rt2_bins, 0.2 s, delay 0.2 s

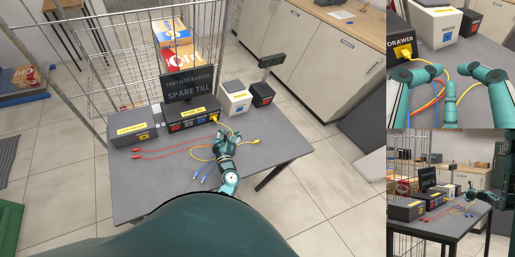R 564 -75 106, 92 -24 -31, -34 -88 -33, 24, tips 0 -21 152, 18 10 153, -17 10 153. Base. Head 11 54. Camera 101 14 765, 57 11 -81, 19 -98 0

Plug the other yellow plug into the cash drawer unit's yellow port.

0 127 116 125 151 128 108 213 128 128 128 128 128 128 128 128 128 128 128 128 128 128
